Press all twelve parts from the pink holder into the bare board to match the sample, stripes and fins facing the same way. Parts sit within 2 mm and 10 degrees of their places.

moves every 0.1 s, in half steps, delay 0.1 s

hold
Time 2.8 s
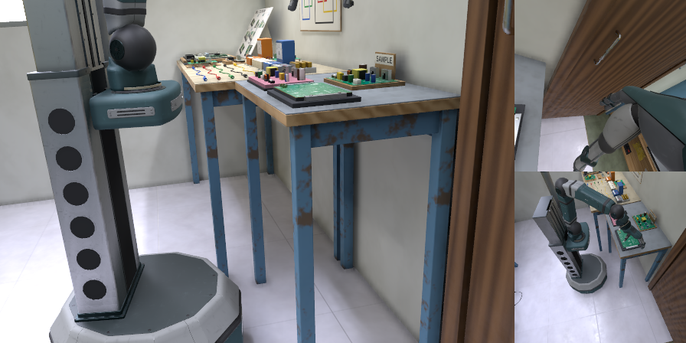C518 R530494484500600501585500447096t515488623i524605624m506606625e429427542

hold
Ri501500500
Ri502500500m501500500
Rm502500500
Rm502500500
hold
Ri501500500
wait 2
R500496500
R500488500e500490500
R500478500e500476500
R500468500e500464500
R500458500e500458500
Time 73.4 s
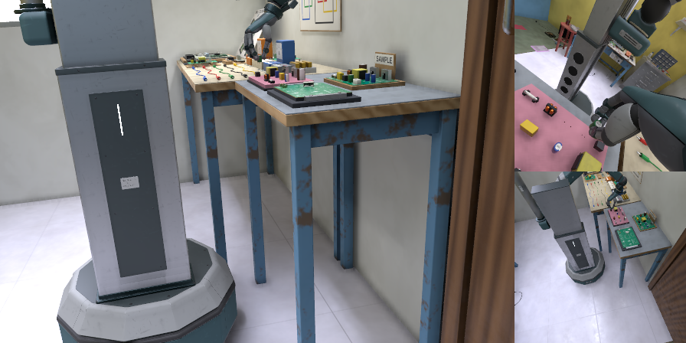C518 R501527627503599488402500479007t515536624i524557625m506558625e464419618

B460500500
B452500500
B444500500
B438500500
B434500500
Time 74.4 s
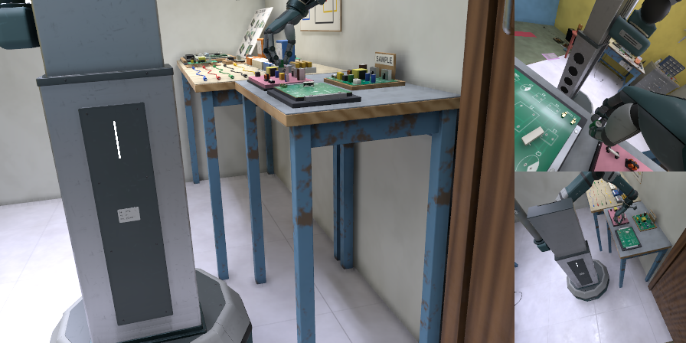C518 R517527566502599488402500479007t515536624i524557625m506558625e479419557

B440500500
B446500500
B454500500
B463500500
R499500504 B473500500
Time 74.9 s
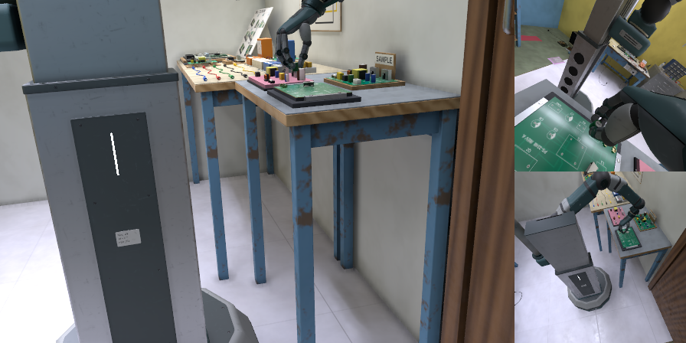C518 R524527540502599488402500479007t515536624i524557625m506558625e486419531

B483500500
hold
hold
hold
hold
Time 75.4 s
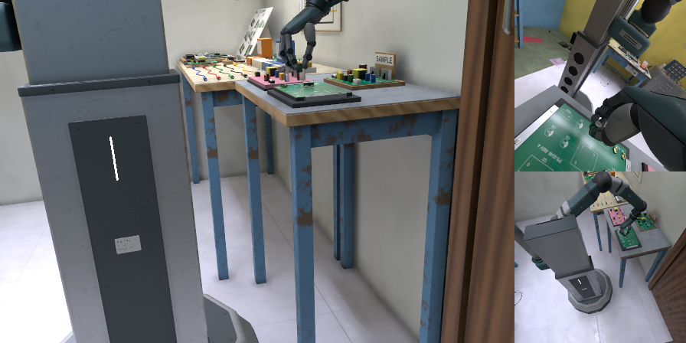C518 R525527536503599488402500479007t515536624i524557625m506558625e487419527

hold
hold
R498502498
R490508478501502504500
R484516460502502509500
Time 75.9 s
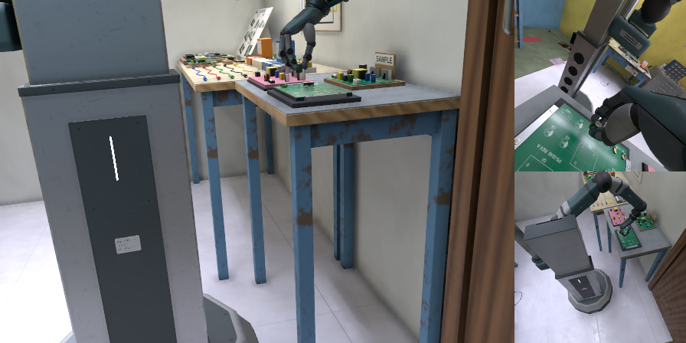C518 R523528533501599488402498480007t515536624i524557625m506558625e487419526

R487526467
R495536487501500504500
R498536500
R500528502
R500518500
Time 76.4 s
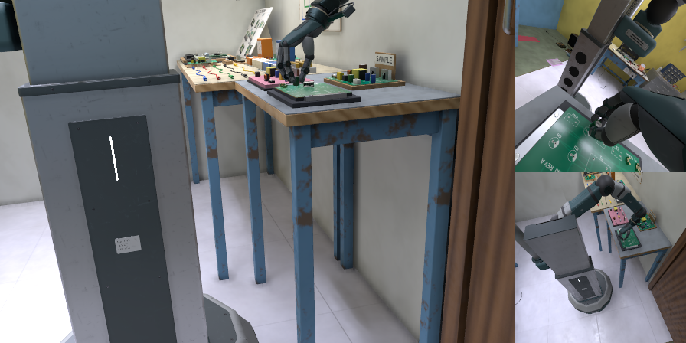C518 R522536530498599489402495480007t515536624i524557625m506558625e490423525

R500512500
hold
hold
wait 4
R500502500
R502504500
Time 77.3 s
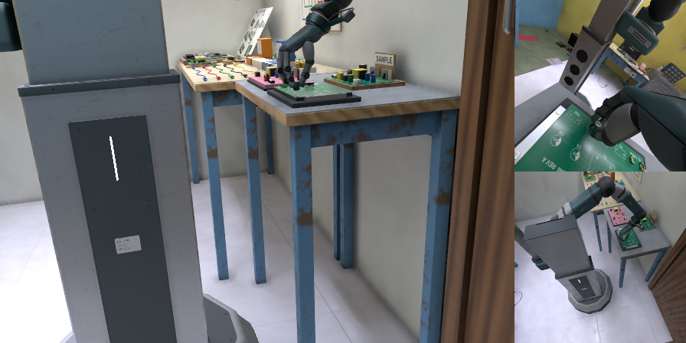C518 R522537530498599489402496480007t515536624i524557625m506558625e491424525

R502506500
R500508500
R500510500
R500510498t501516495i498490497m500491496
R500510498t501517494
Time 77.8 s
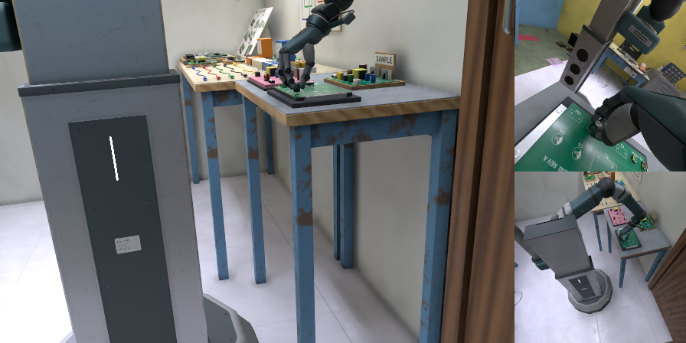C518 R522539530498599489402495480007t515536623i524557625m506558625e491426525

hold
Ri498490496
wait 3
R500508500
R500512498
hold
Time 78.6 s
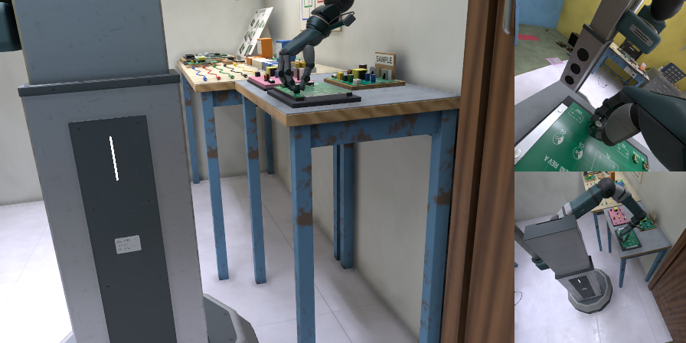C518 R522539530498599490402495480007t515536624i524557625m506558625e492426525

hold
R500512500
R500514500
hold
hold
R500510500
R500506500
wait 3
R500504502t501509497i499496498m500495498
R500500502t499500500i500499500m500499500
Rt500498500i500502500m500502500
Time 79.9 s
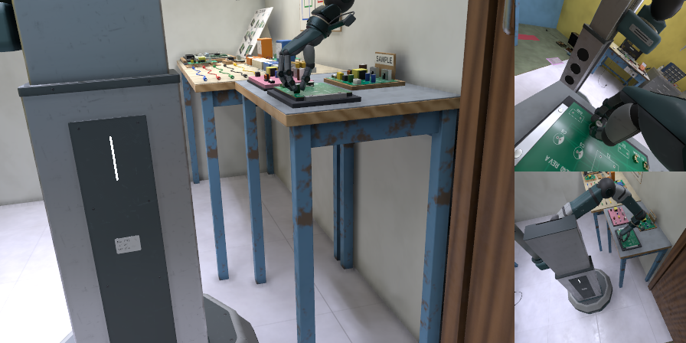C518 R523539530498599489402495480008t514535624i524558625m506559625e492426525

R500498500t500496500i500504500m500504500
R500490500
R500480500i500502500
R500468500i500502500m500501500
R500462500t501499500i500502500m500501500
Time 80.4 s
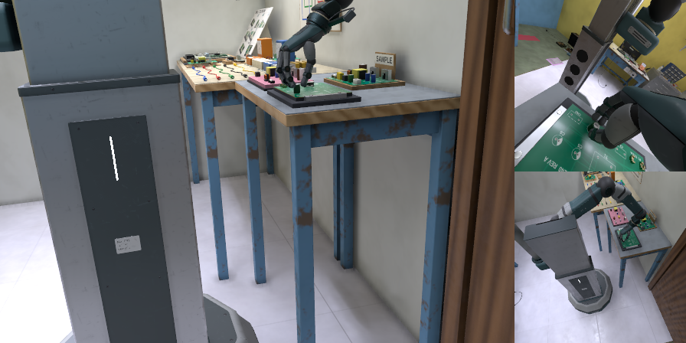C518 R523536530498599489402496480015t514532623i524561625m506563625e490423524

R500462500t501498501
R498470500
R498484500i500501500
R500494500
hold
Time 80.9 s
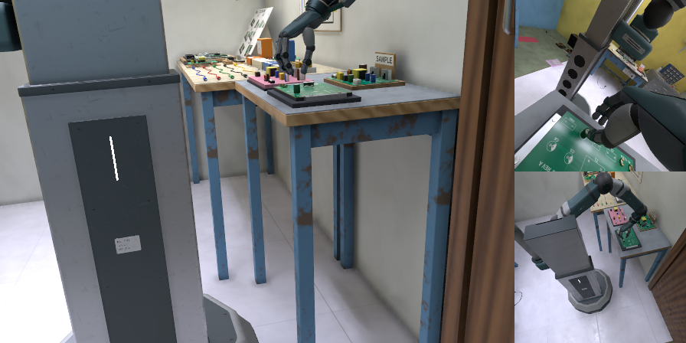C518 R522529530498599489402496480019t515530624i524564625m506563625e488419524

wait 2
Rt500495501i500506502m500497498
Rt500483502i498520503m499486486
Rt500469501i496533501m499482469
Rt500464498i493534497m500484457
Rt500472497i494524496m501493467
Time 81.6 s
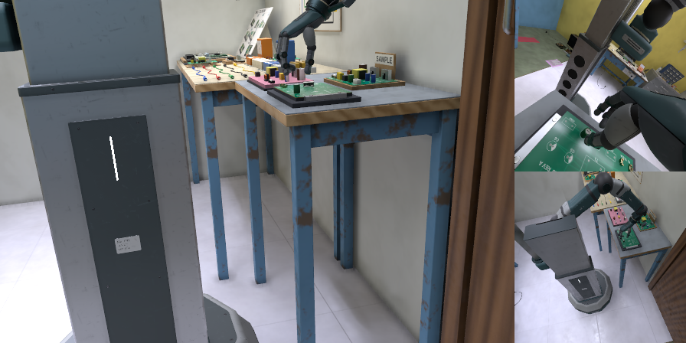C518 R522529530498599489402496480051t515503626i520594627m505545596e488419524

Ri495512497m501498482
Rm501499494
Rm500500495
Rt500503501i499497501
R498500508495506493500t500517502i499482502
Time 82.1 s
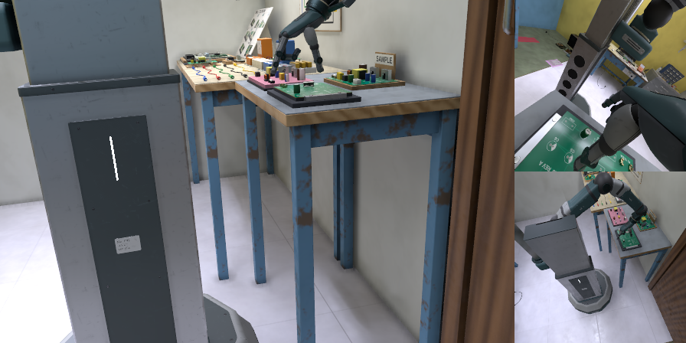C518 R522529530498599489402496480071t515488623i516605624m506543576e488419524

R496498520489514483500
R493496535481524472500t500513500
R492494547479534465500t500508499i500491499
R491494551480540461500t500510500i500489500
R494494550482544459500t500513500i500489500
